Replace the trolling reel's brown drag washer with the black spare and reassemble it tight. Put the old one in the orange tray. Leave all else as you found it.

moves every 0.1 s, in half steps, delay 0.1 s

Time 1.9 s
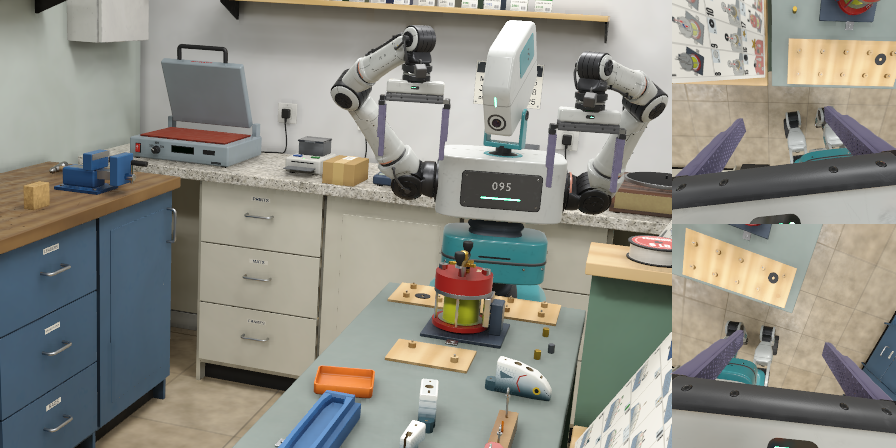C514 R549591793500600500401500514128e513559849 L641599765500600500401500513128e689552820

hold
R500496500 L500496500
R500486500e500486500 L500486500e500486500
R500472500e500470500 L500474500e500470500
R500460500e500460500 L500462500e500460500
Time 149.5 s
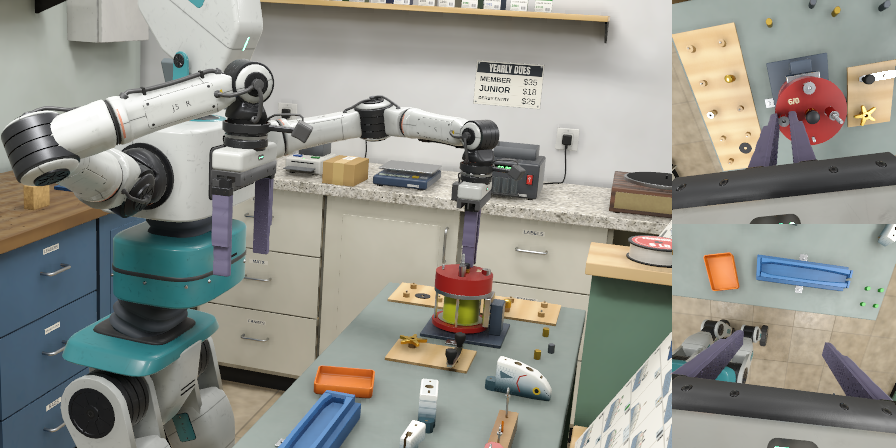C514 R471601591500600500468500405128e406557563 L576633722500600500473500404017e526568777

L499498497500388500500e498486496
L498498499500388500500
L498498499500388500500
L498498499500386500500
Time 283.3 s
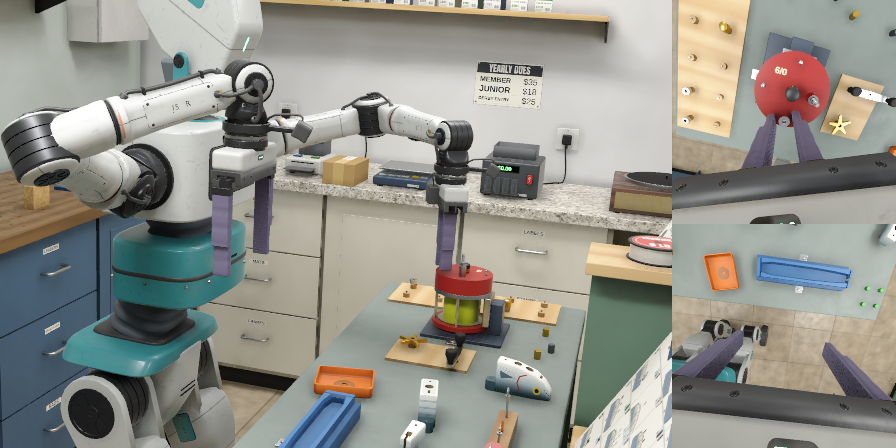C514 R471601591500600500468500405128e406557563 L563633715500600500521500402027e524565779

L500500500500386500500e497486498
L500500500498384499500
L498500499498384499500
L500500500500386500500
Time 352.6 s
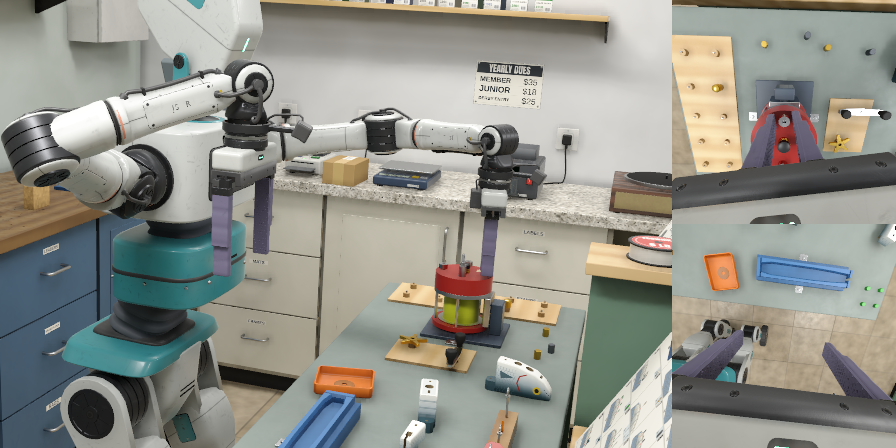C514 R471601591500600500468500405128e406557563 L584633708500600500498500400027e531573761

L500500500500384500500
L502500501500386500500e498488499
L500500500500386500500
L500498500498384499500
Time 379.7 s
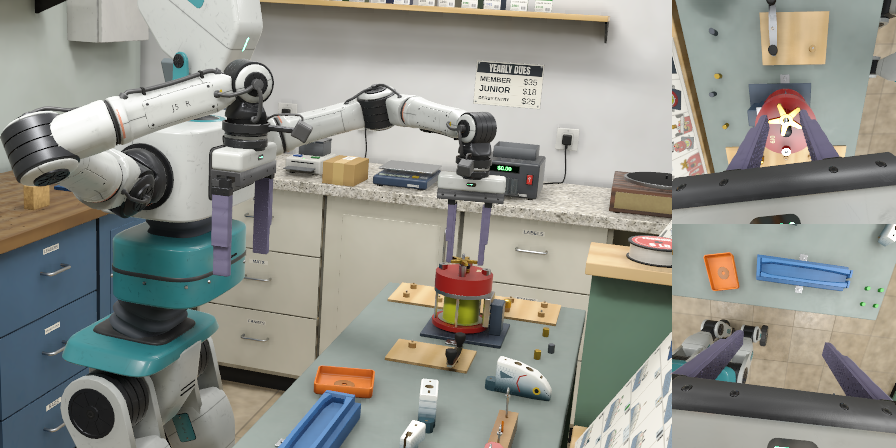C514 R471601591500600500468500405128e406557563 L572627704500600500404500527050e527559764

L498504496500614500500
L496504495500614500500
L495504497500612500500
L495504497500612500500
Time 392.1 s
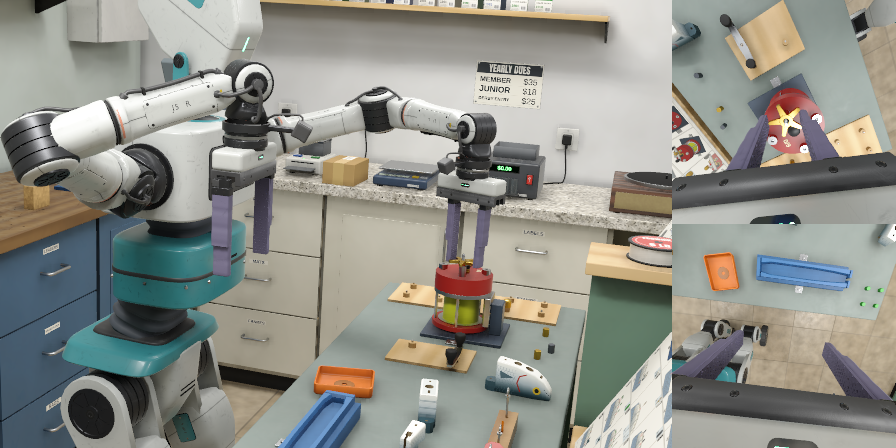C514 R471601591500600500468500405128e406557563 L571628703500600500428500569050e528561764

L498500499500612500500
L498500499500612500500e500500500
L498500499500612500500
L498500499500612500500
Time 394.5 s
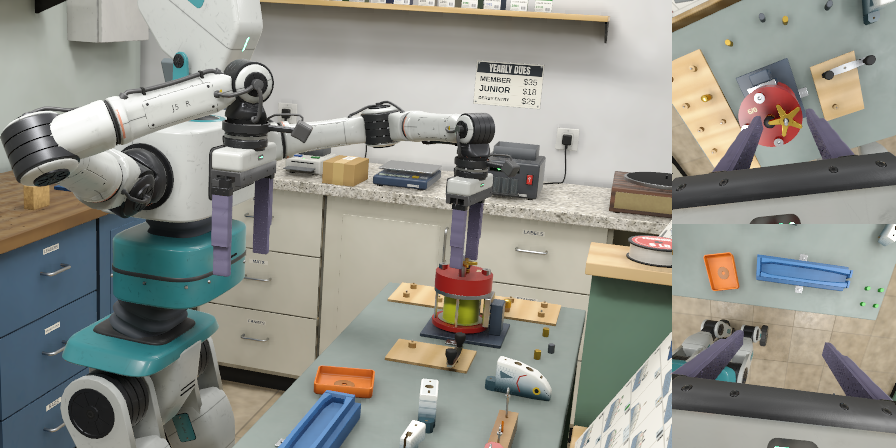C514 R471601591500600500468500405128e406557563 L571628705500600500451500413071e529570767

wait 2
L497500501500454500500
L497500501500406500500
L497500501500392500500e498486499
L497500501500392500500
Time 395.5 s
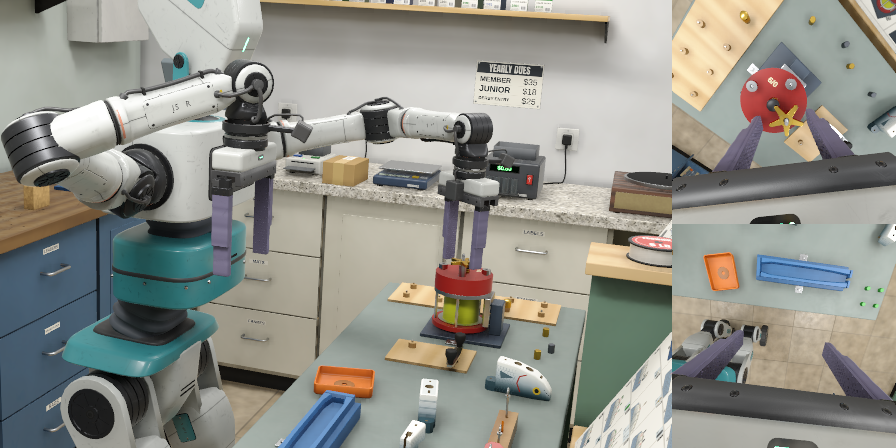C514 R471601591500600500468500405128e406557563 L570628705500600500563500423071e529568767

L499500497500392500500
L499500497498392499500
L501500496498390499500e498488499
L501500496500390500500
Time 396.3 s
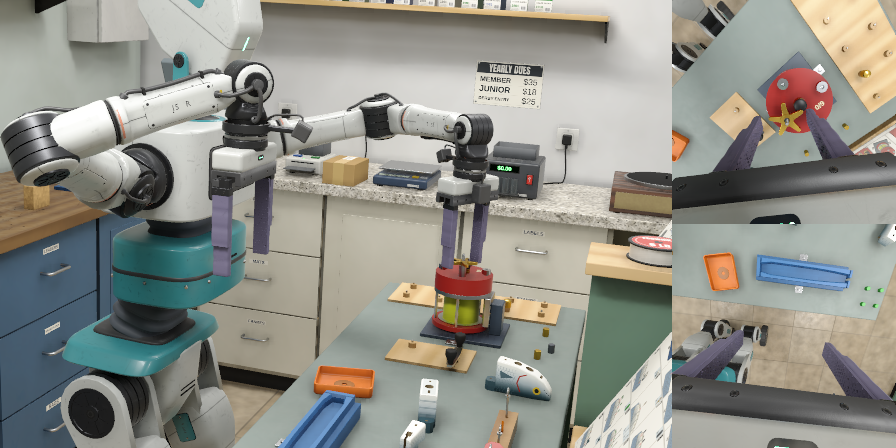C514 R471601591500600500468500405128e406557563 L570628703500600500570500572071e529565765

L504500498500390500500e498488496
L504500501501390498500
L502498501501392498500
L503500499500392500500
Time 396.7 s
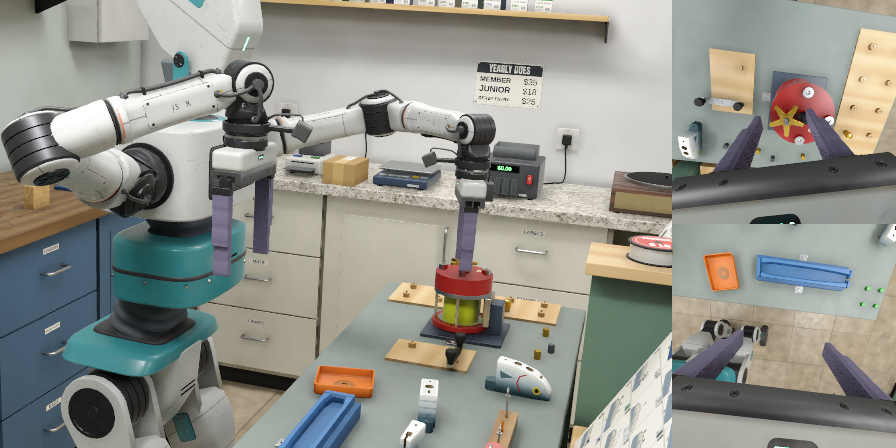C514 R471601591500600500468500405128e406557563 L571628703500600500493500600071e528563765

L504500501500390500500
L503500502500390500500
L502500504500390500500e494486501
L501500506500398500473
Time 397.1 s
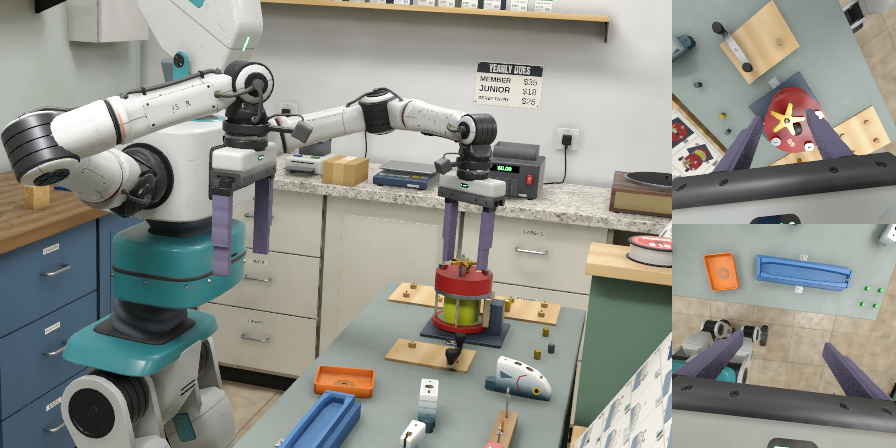C514 R471601591500600500468500405128e406557563 L572628703500600500421500561071e528562764

L501498503500438500500
L500500500500480500500
hold
hold
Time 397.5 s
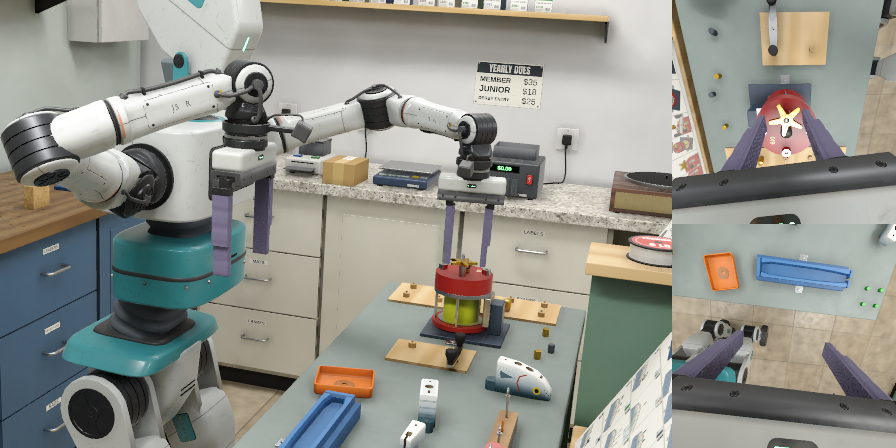C514 R471601591500600500468500405128e406557563 L572628704500600500401500517051e527560764

hold
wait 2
L501500498500548500500
L499500497500594500500
L499500497500610500500
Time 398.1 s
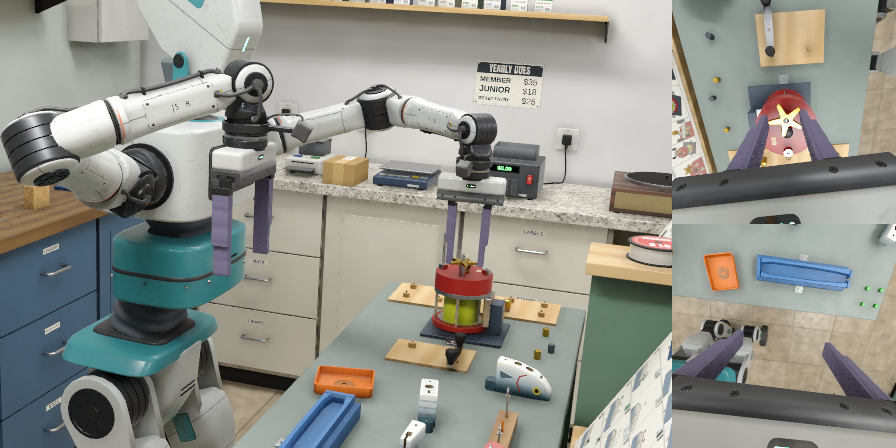C514 R471601591500600500468500405128e406557563 L572628704500600500402500522050e527560764

L498500496500612500500
L497500498500610500500
L497500498500610500500
L497500498500612500500e501504503
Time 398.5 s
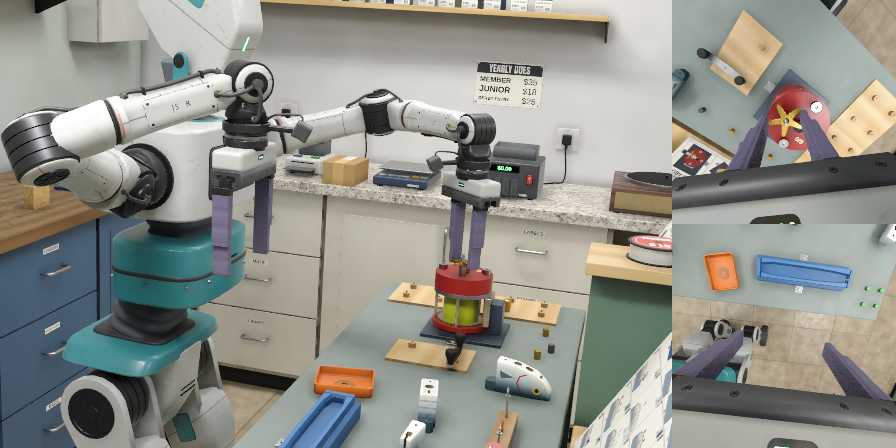C514 R471601591500600500468500405128e406557563 L571628703500600500451500587050e528563765

L497500498500612500500
L497500501500612500500
L497500501500612500500
L497500501500612500500
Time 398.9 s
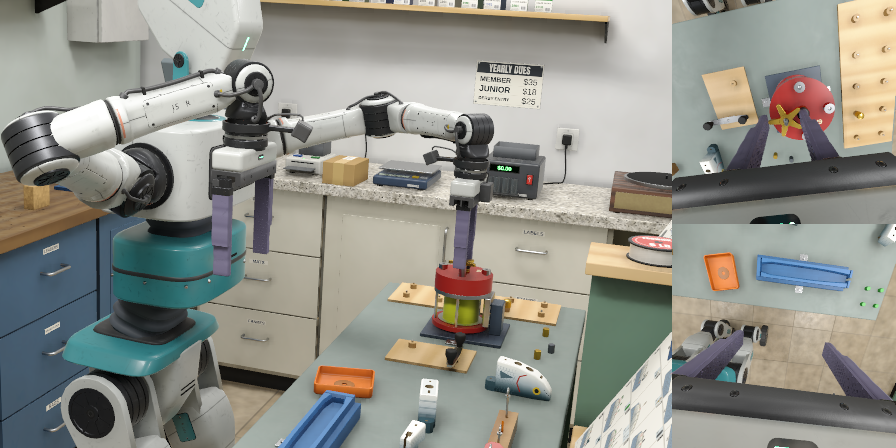C514 R471601591500600500468500405128e406557563 L570628703500600500544500590050e528564765

L497500501500610500500
L499500502500610500500e499504504
L499500502500612500500
L499500502500612500500
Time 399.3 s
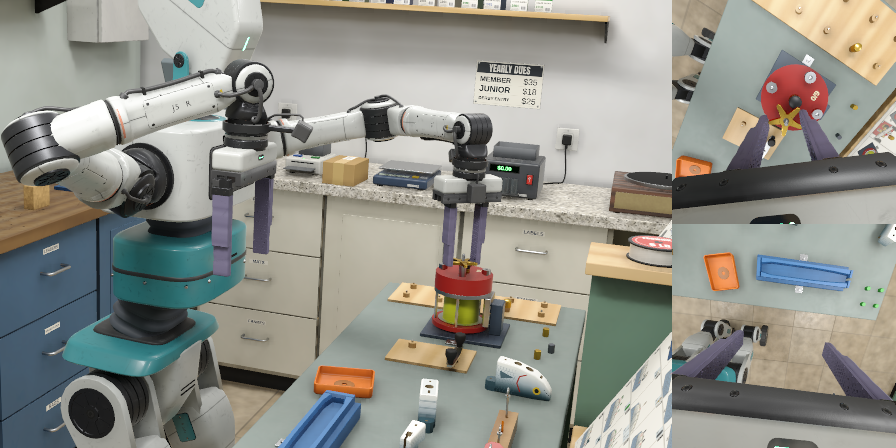C514 R471601591500600500468500405128e406557563 L570628704500600500596500526050e529566766

L501500503502612501500
L501500503502612501500
L501500503500612500500
L502500501500612500500e500500500
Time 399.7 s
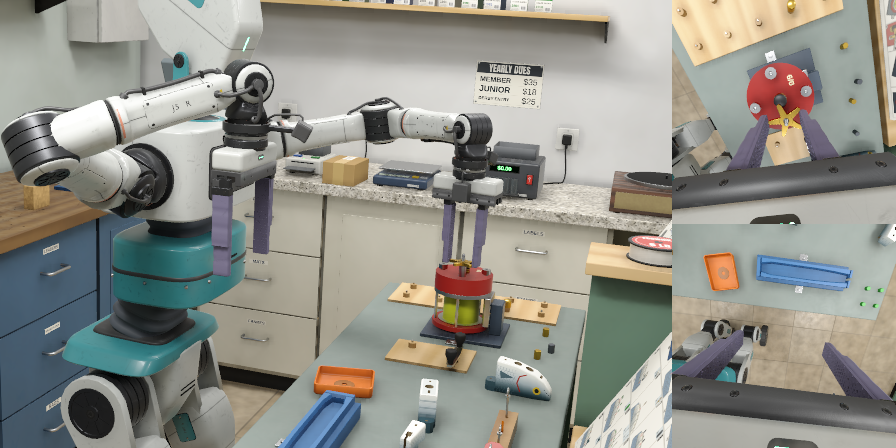C514 R471601591500600500468500405128e406557563 L570628705500600500583500444050e529568767

L502500501502610501500
L503500499500610500500
L503500499500612500500
L503500499502612501500
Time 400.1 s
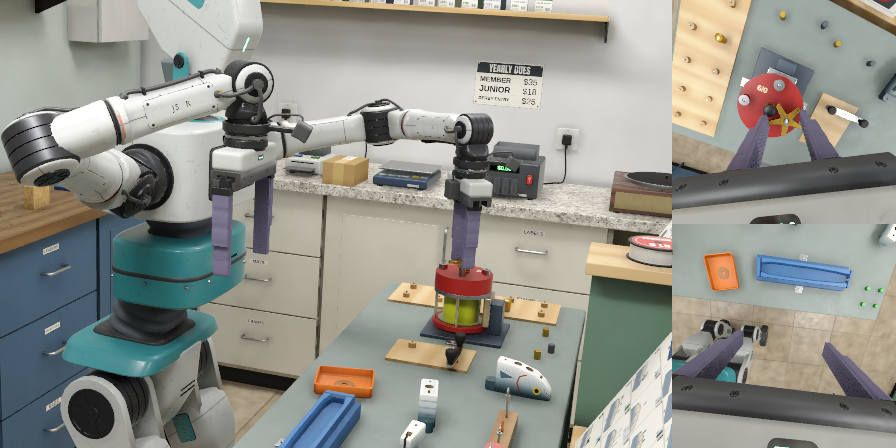C514 R471601591500600500468500405128e406557563 L571628705500600500513500401050e529569767

L503500499502604501521
L503500499500564500500
L500500500500522500500
hold
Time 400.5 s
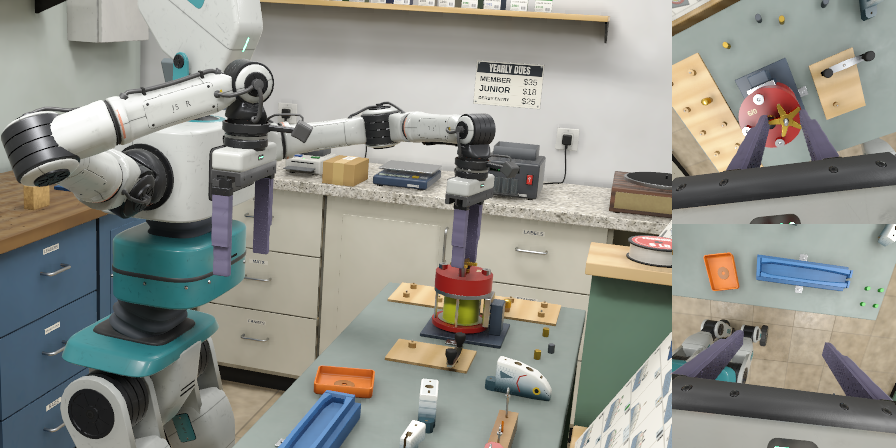C514 R471601591500600500468500405128e406557563 L571628705500600500445500416050e529570767

hold
hold
hold
hold
L500500500500454500500
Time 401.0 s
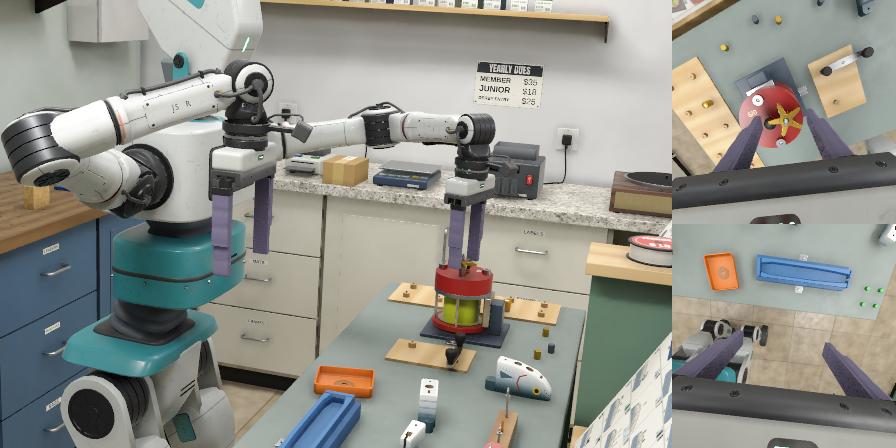C514 R471601591500600500468500405128e406557563 L571628705500600500444500417071e529570766

L497500501500406500500e499492502
L497500501500392500500
L497500501500392500500
L497500501500390500500
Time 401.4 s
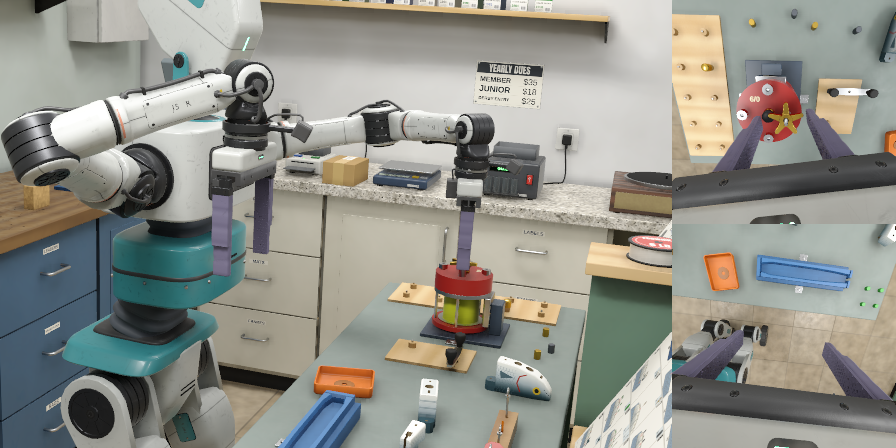C514 R471601591500600500468500405128e406557563 L571628705500600500497500400071e529569767

L496500499500390500500e498488499
L497500498500392500500
L498500496500392500500
L498500496500392500500
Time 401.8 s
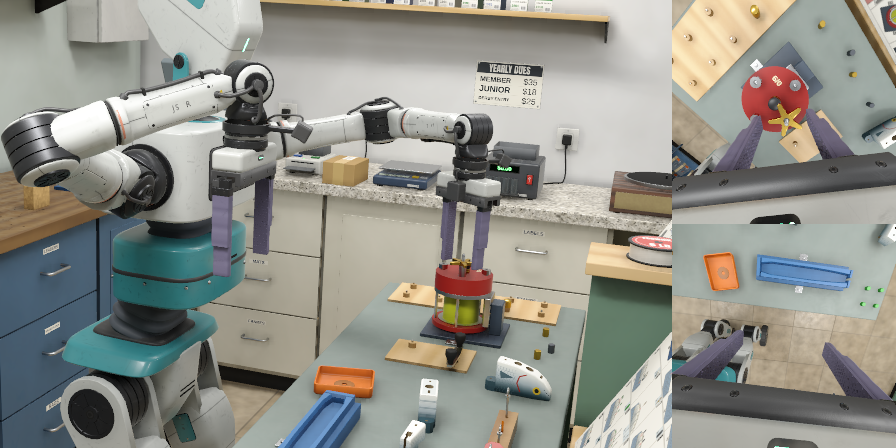C514 R471601591500600500468500405128e406557563 L570628705500600500572500431071e529567767

L498500496500392500500
L499500497500390500500
L502500497500390500500
L502500497498392499500e498488499
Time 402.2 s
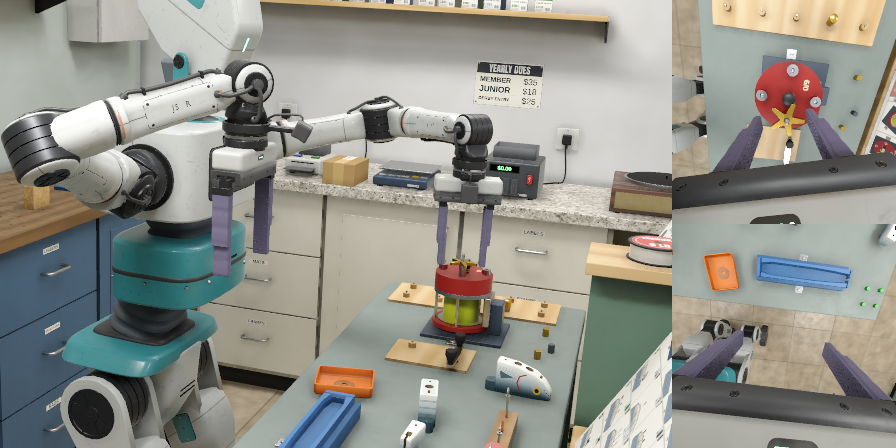C514 R471601591500600500468500405128e406557563 L570628704500600500600500507071e529567766

L501500498501392498500
L501500498500392500500
L502500497500392500500
L506500499500390500500
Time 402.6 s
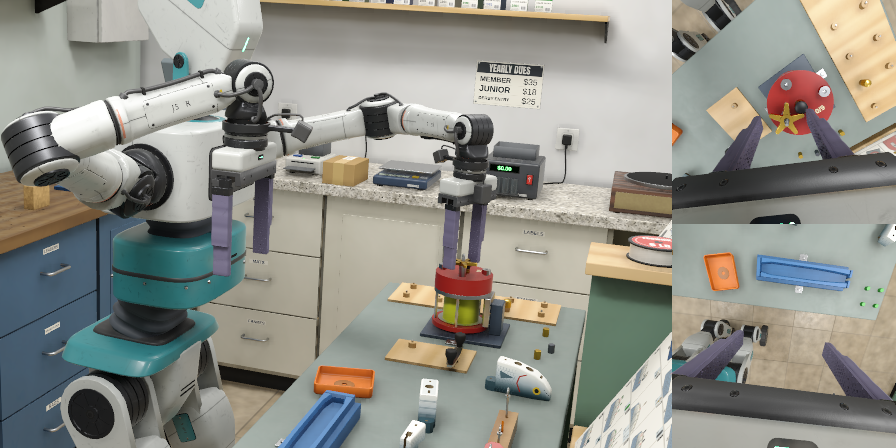C514 R471601591500600500468500405128e406557563 L570628703500600500562500579071e528565765

L504500501500390500500
L503500499501392498500
L503500499501392498500e497486498
L502500501500392500500
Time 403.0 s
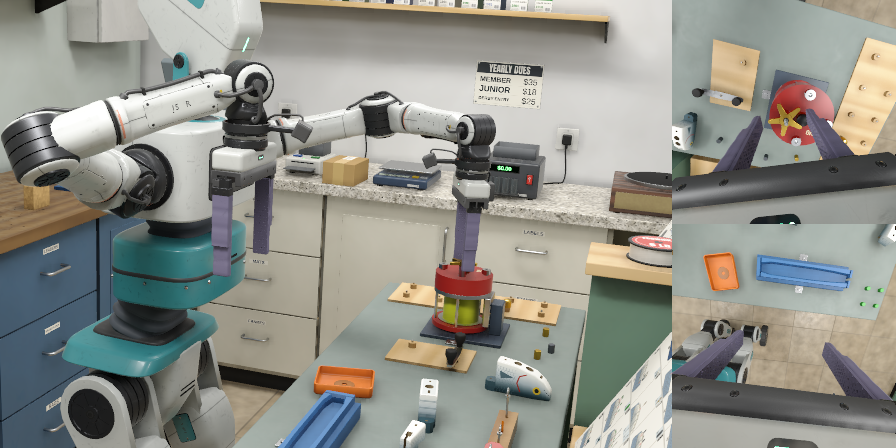C514 R471601591500600500468500405128e406557563 L571628703500600500483500598071e528564765

L503498502500392500500
L502500504500392500500
L501500503500398500469
L501500503500436500500
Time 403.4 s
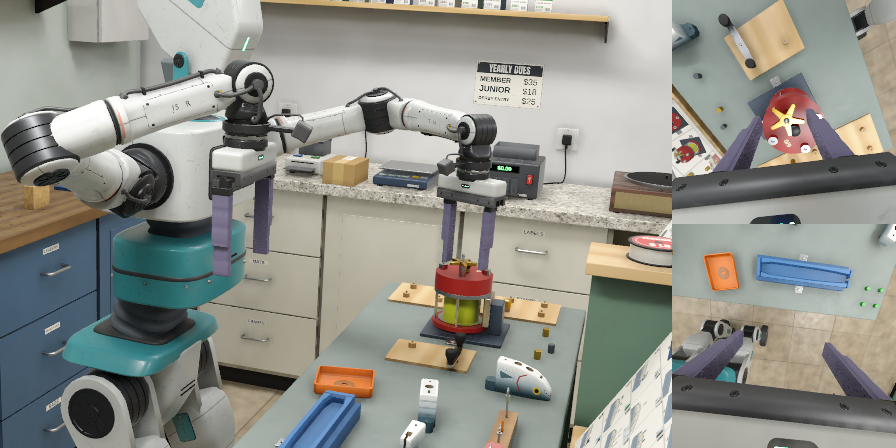C514 R471601591500600500468500405128e406557563 L572628703500600500421500562071e528561764

hold
hold
hold
hold
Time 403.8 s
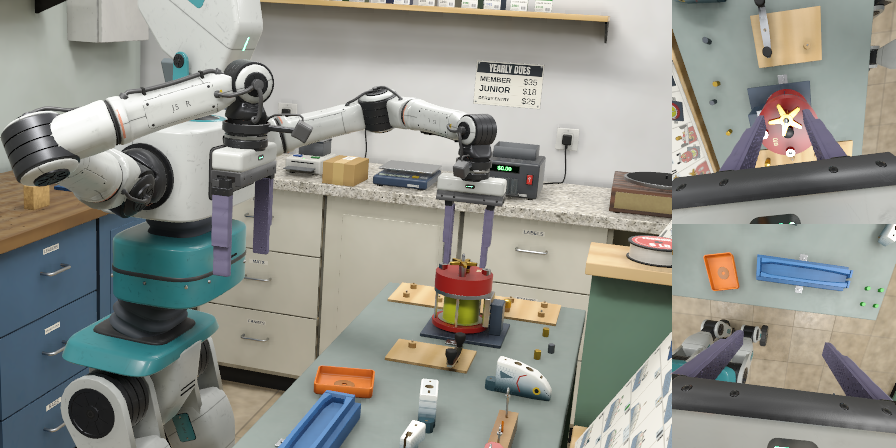C514 R471601591500600500468500405128e406557563 L572628704500600500404500528051e528561765

hold
hold
L499500497500548500500
L499500497500596500500e501502498
L498500496500612500500
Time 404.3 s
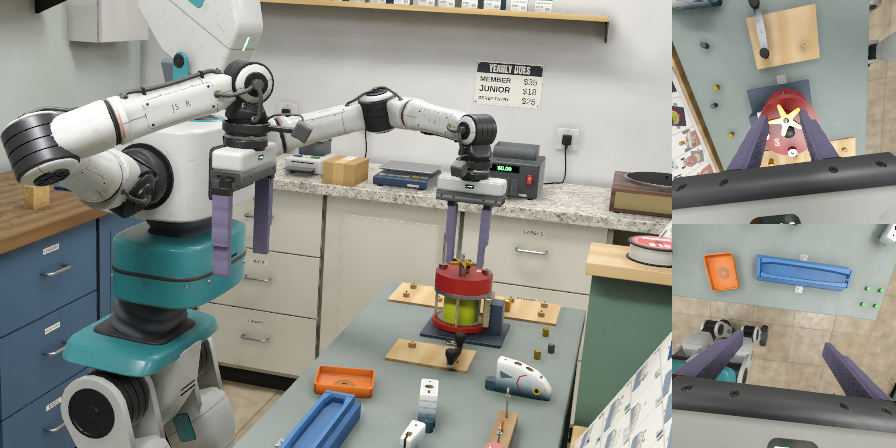C514 R471601591500600500468500405128e406557563 L572628704500600500409500542050e528561764

L498500496500614500500
L497500498500614500500
L497500498500614500500
L496500499500614500500
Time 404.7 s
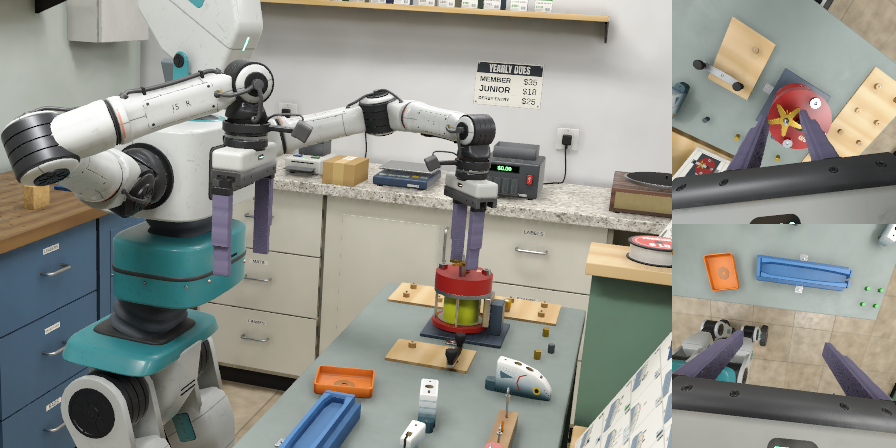C514 R471601591500600500468500405128e406557563 L571628703500600500463500593050e528563765

L496500499500614500500
L497500501500614500500
L496500502500614500500e501502503
L496500502502614501500
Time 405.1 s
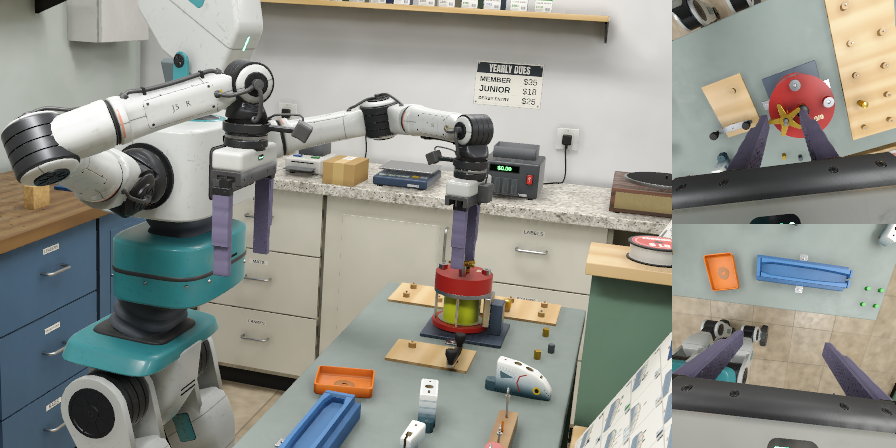C514 R471601591500600500468500405128e406557563 L571628703500600500547500588050e529565766

L498500503502614501500
L498500503500614500500
L499500504500614500500
L501500503502614501500
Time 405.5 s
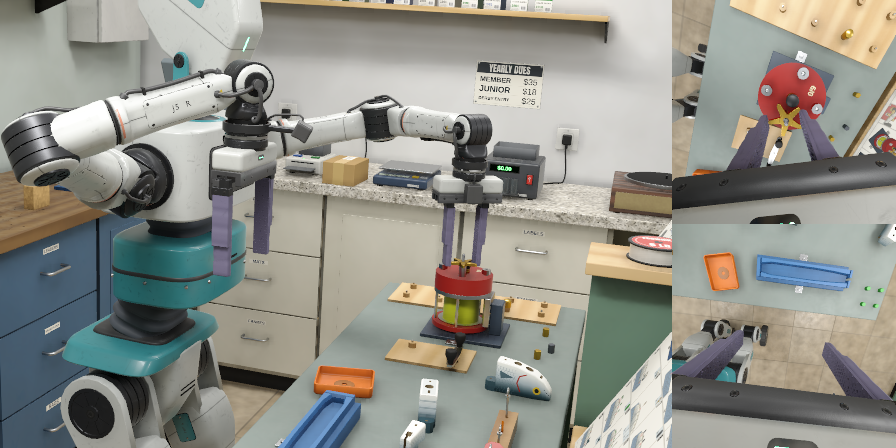C514 R471601591500600500468500405128e406557563 L570629704500600500600500509050e529567767

L501500503502614501500
L501500503500614500500e501498498
L502500504500614500500
L503500502502614501500
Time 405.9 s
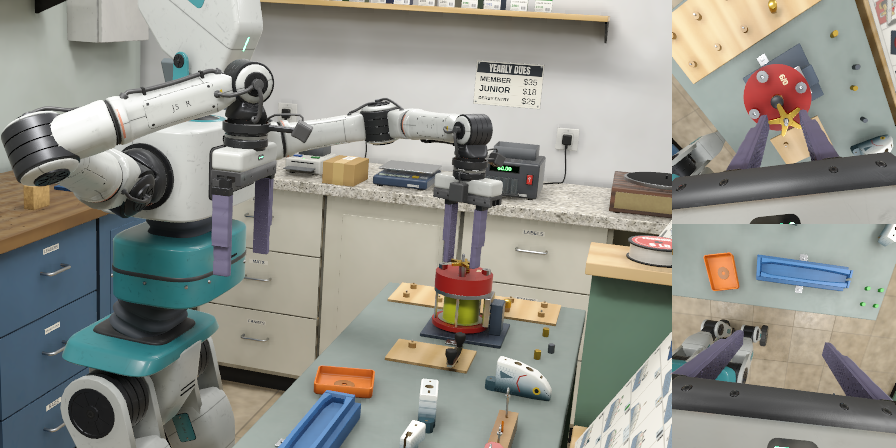C514 R471601591500600500468500405128e406557563 L570629705500600500571500429050e529568767

L503500502502608501500
L503500499500584500500
L503500499500560500500
L503500499500548500500
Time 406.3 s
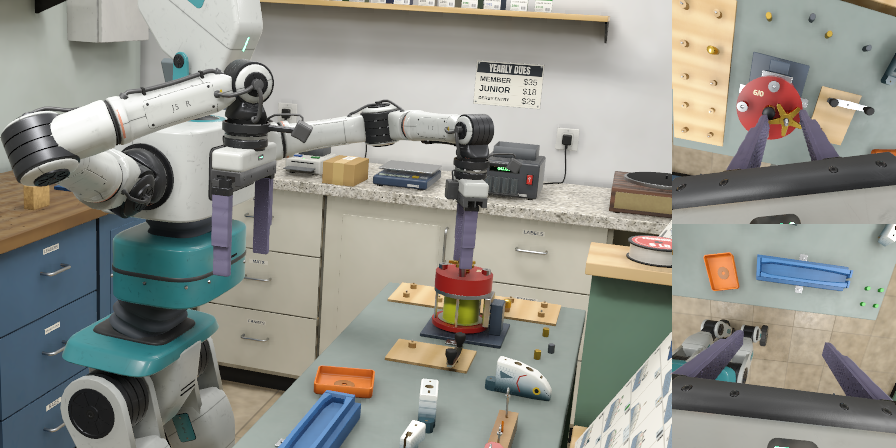C514 R471601591500600500468500405128e406557563 L571629705500600500507500400050e529569767

L503500499500542500500
L502500501500528500500
hold
L500500500
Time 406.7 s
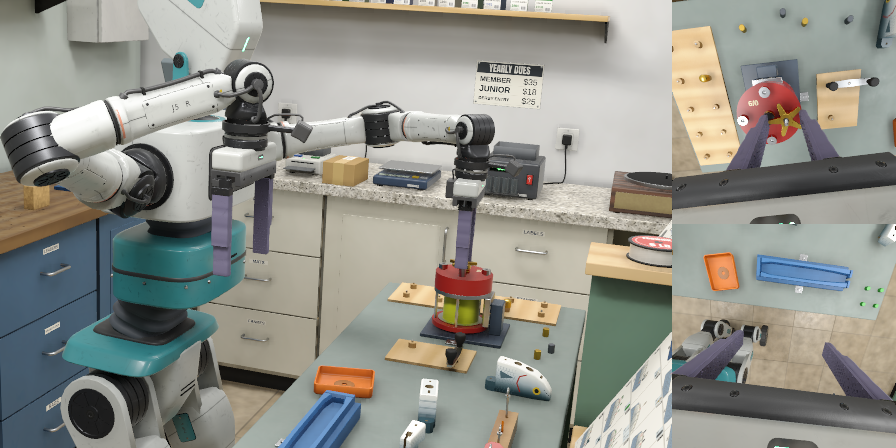C514 R471601591500600500468500405128e406557563 L571629705500600500472500404050e529570767

hold
L500500500500502500500
L500500500500508500500
L500500500500516500500
hold
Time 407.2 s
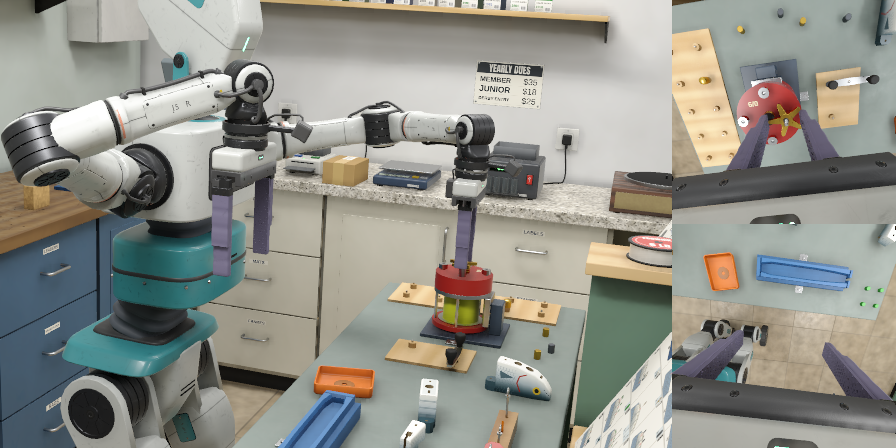C514 R471601591500600500468500405128e406557563 L571629705500600500471500404050e529570767

L500500500
hold
hold
L500500500500508500522
hold
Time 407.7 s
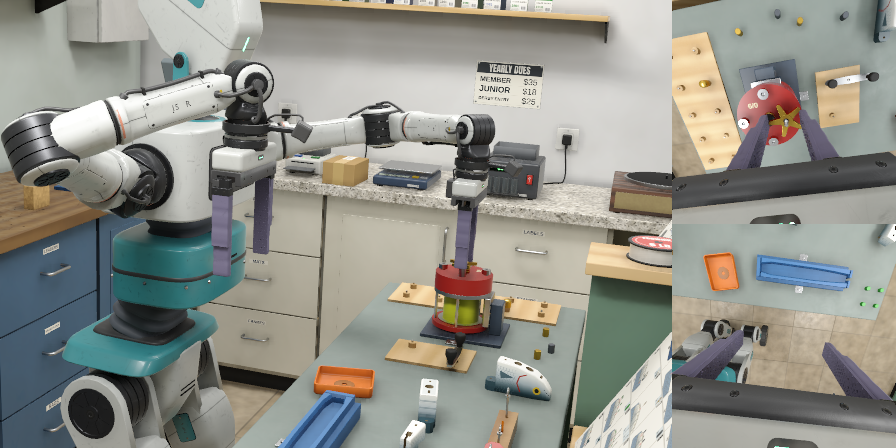C514 R471601591500600500468500405128e406557563 L571629705500600500468500405050e529570767

hold
hold
hold
hold
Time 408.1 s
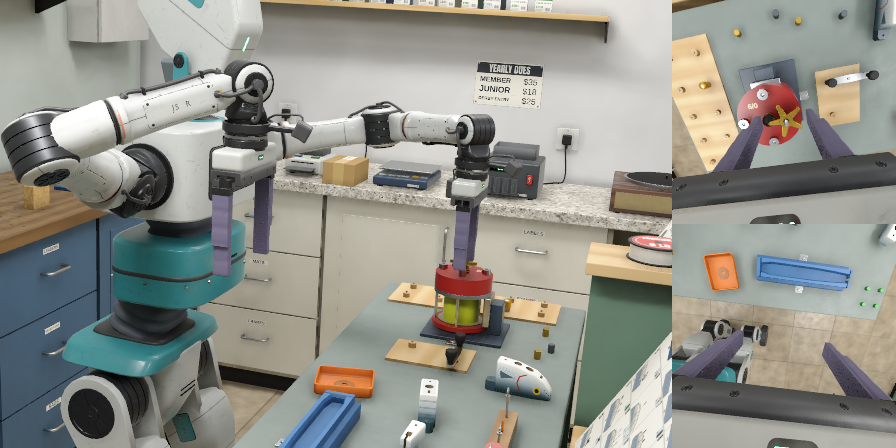C514 R471601591500600500468500405128e406557563 L571629705500600500466500406072e529570767

hold
hold
L500488500
L500474500500500500460
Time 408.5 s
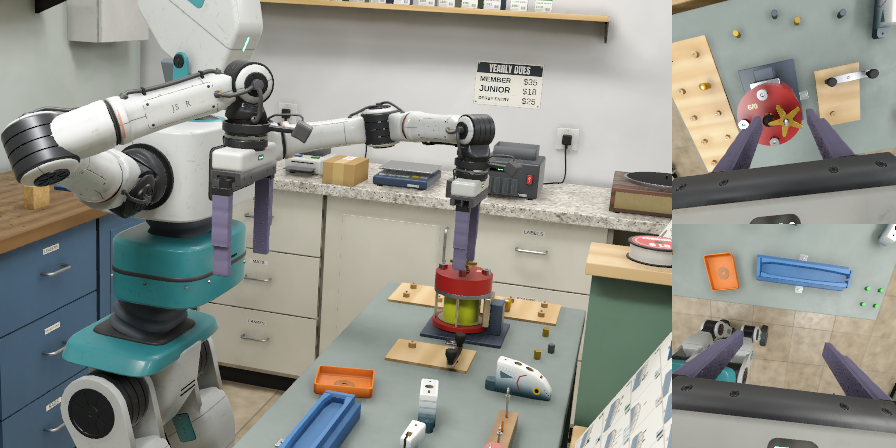C514 R471601591500600500468500405128e406557563 L571628705500600500465500406072e529570767

L498460499500500500460
L498458496502498501460
L497468483500490500500
L495482468500478500500
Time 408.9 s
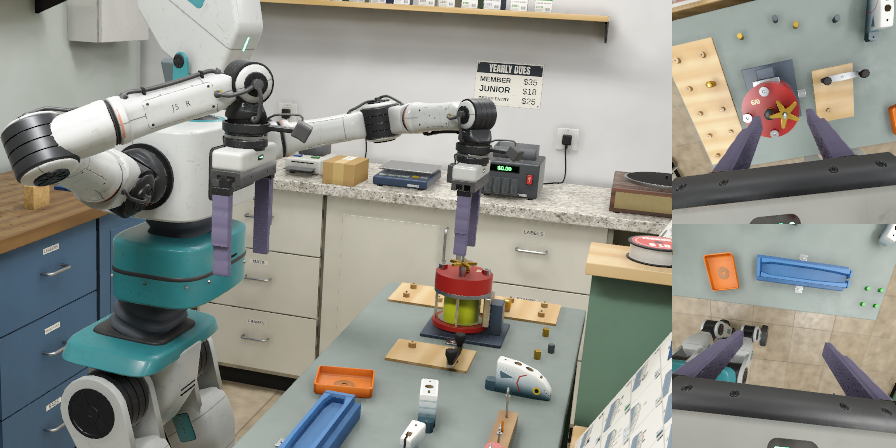C514 R471601591500600500468500405128e406557563 L571620704500600500466500406063e529567765

L493498450501458498478
L491514434501440498500
L488530420500424500500e504498436
L486544412500410500500
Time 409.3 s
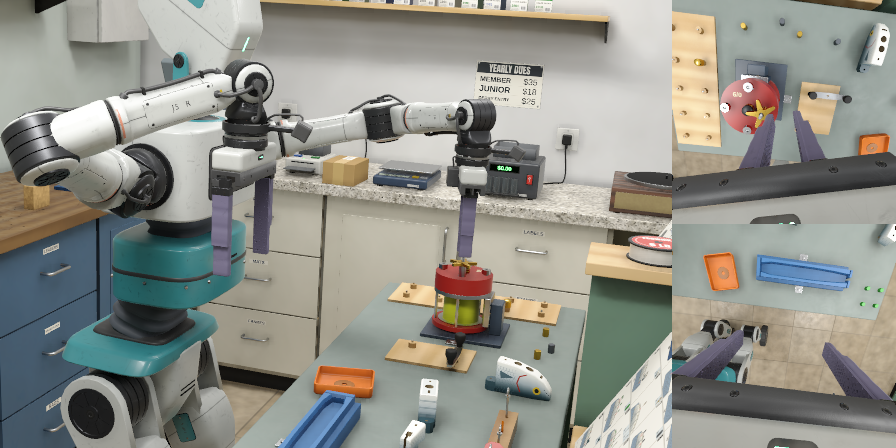C514 R471601591500600500468500405128e406557563 L569621692500600500503500400030e530566756

L486556409498400499500
L486568412498398499500
L489572426498404499500
L491570441498416499500
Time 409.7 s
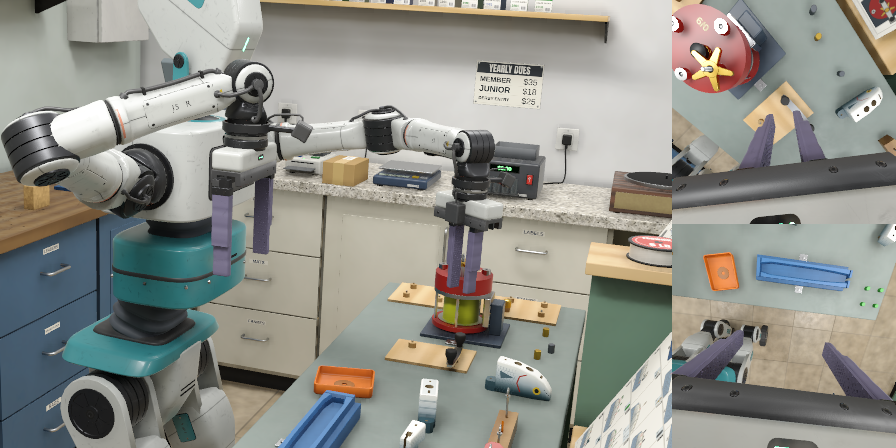C514 R471601591500600500468500405128e406557563 L566634672499600501570501429030e530569739

L495564461498434499500
L498556477498450499500
L499542487498470499500
L499528494500488500500
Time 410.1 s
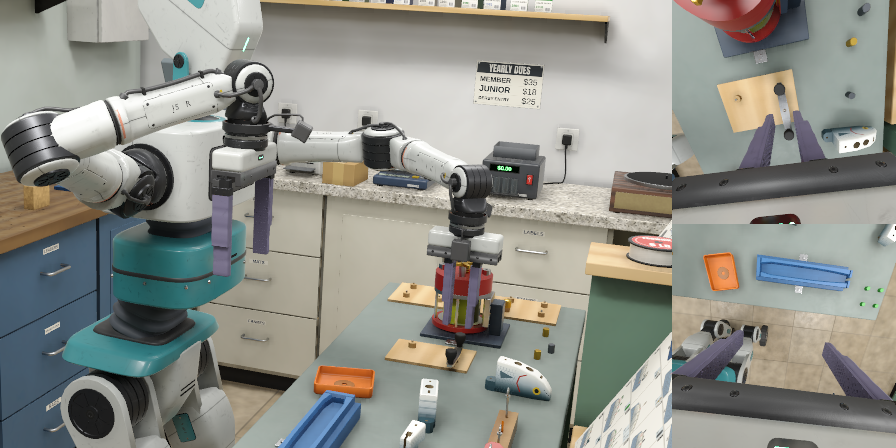C514 R471601591500600500468500405128e406557563 L565648664500600500595500468030e529576730

L498514499
L500504500
hold
hold
L500510500
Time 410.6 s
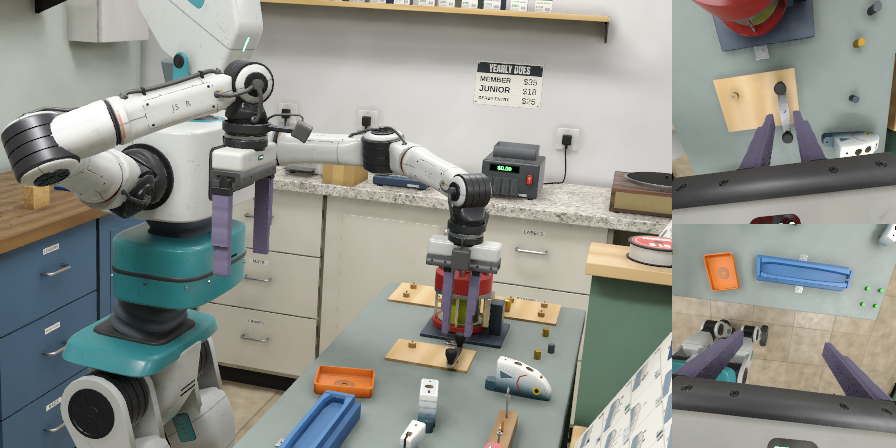C514 R471601591500600500468500405128e406557563 L565650664500600500596501470030e529578729

L502522501
L502530501
L500534500
L500530500
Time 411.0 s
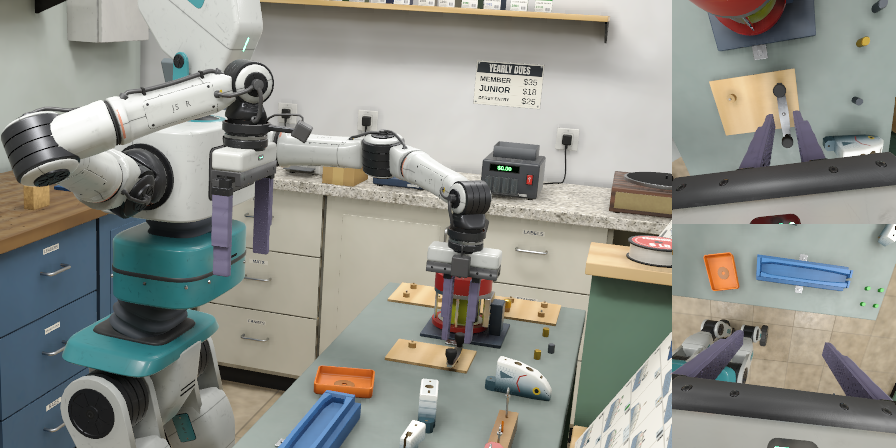C514 R471601591500600500468500405128e406557563 L565655664500600500595501470030e529580729

L500524500498500499500
L500520500
L500518500
hold
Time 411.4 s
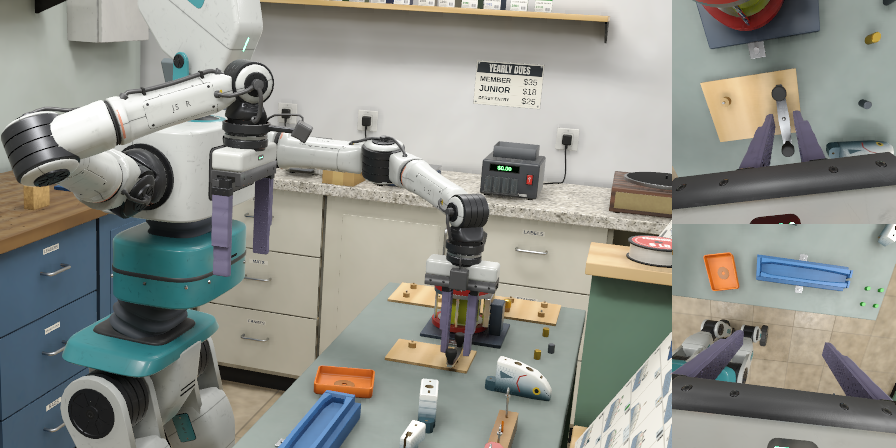C514 R471601591500600500468500405128e406557563 L565660664500600500595500470030e529583730

hold
L500500500500500500478
hold
hold
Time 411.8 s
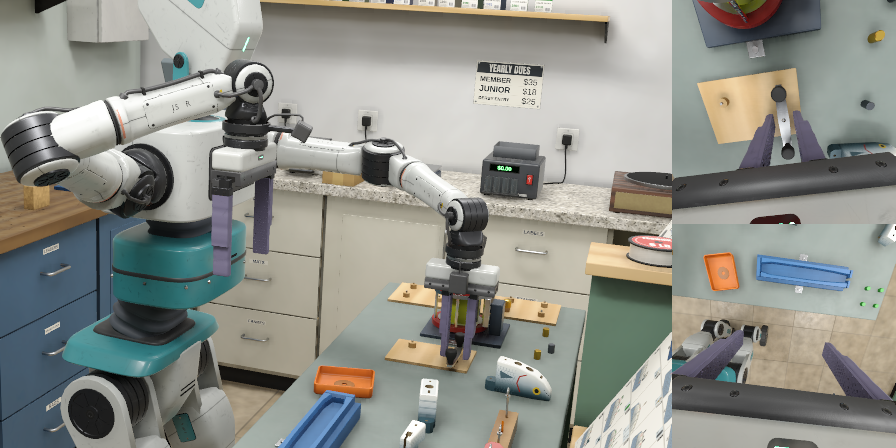C514 R471601591500600500468500405128e406557563 L565662664500600500595500470030e529584729

hold
hold
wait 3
L500486500
L502472501
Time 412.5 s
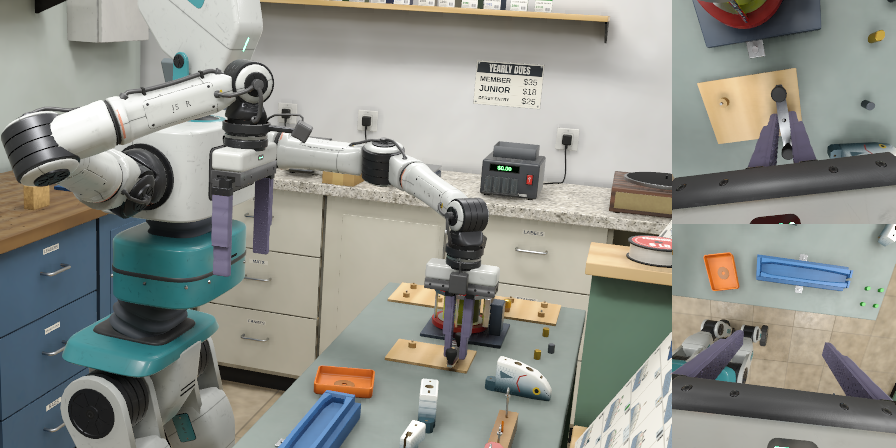C514 R471601591500600500468500405128e406557563 L565662664500600500595500470017e529584729

L502452501
L499436504
L501416513
L503404524
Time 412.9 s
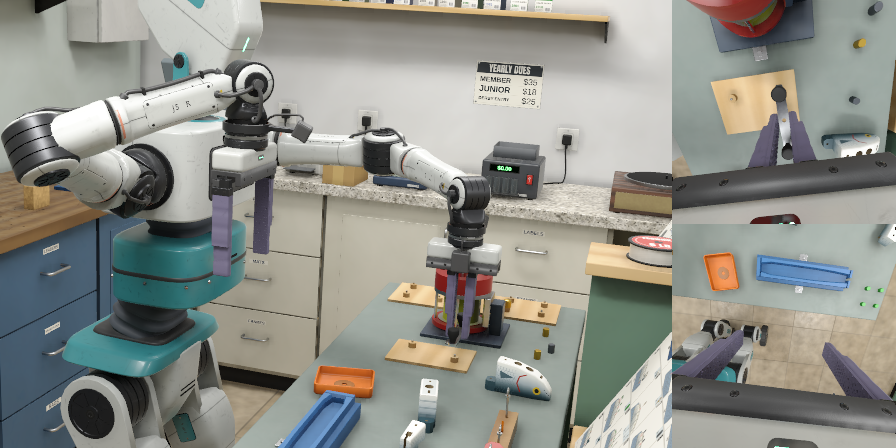C514 R471601591500600500468500405128e406557563 L565652664500600500595500470017e530579731

L506400542
L507404558
L511416574
L512430587
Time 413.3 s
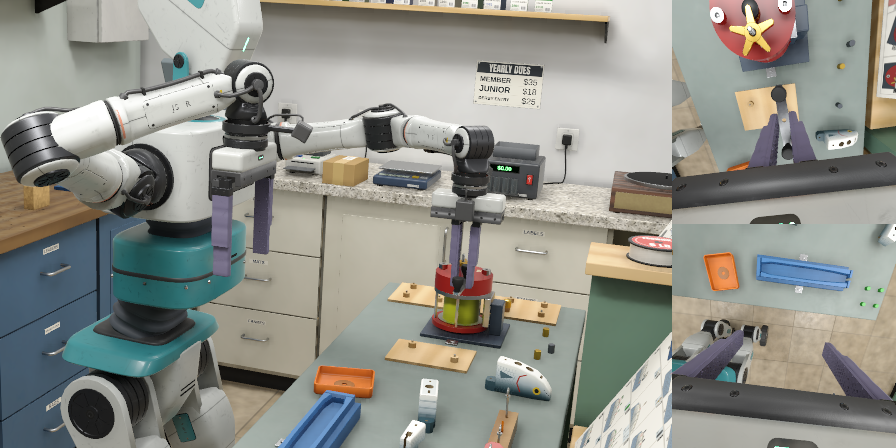C514 R471601591500600500468500405128e406557563 L567628675501600499595499470017e530568739

L514450595e496470574
L515470594
L511488582
L509502566
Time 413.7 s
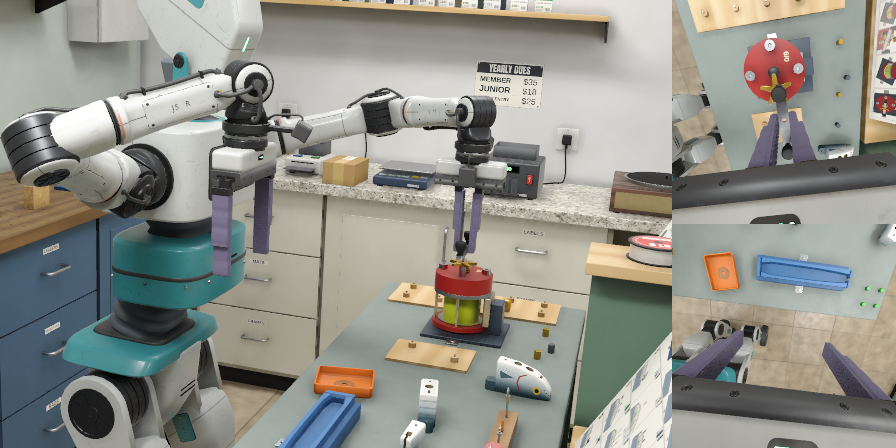C514 R471601591500600500468500405128e406557563 L569619693500600499595500470017e529562756

L507510543
L503514524
hold
hold
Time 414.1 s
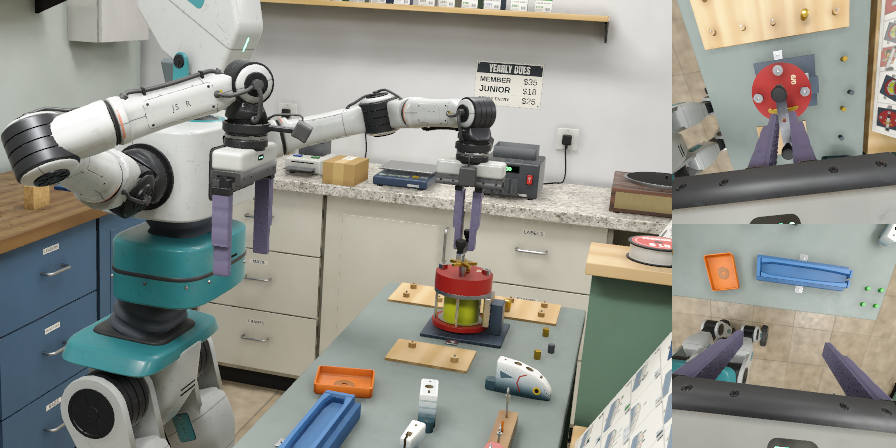C514 R471601591500600500468500405128e406557563 L571621704500600500595500470017e528563765

L500500500
hold
hold
L500504500
L500508500
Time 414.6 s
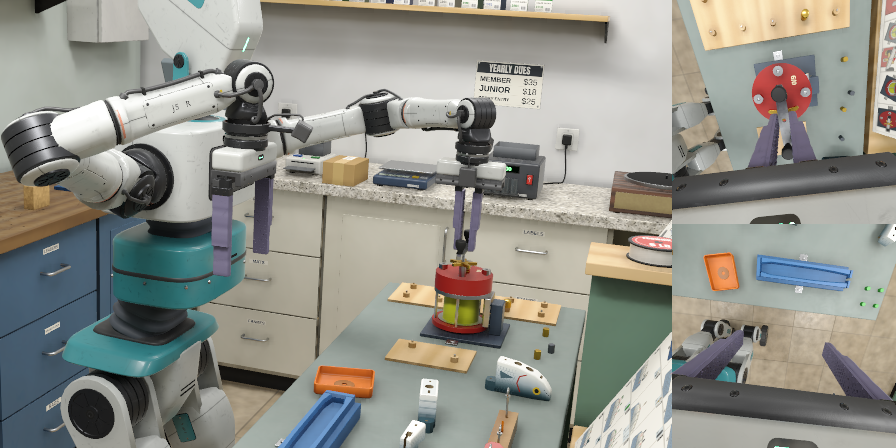C514 R471601591500600500468500405128e406557563 L571621704500600500595500470017e528563765

L500514500
L500520500
L500522500
L500520500500500500513
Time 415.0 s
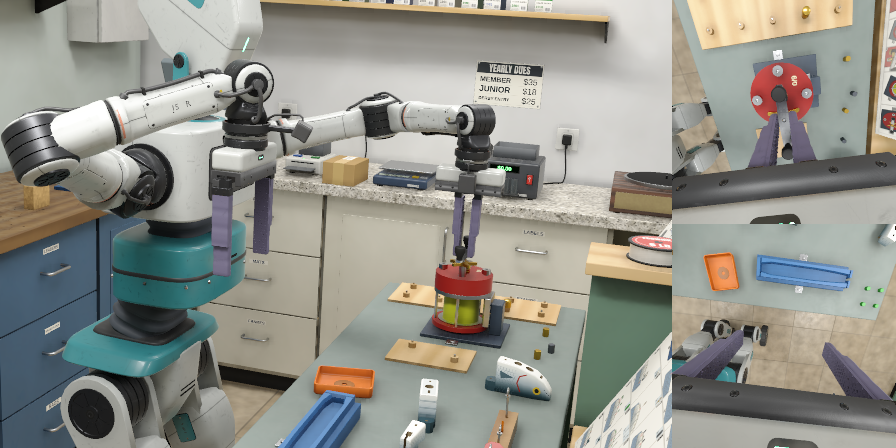C514 R471601591500600500468500405128e406557563 L571624704500600500595500470017e528565766

L500512500
hold
hold
hold
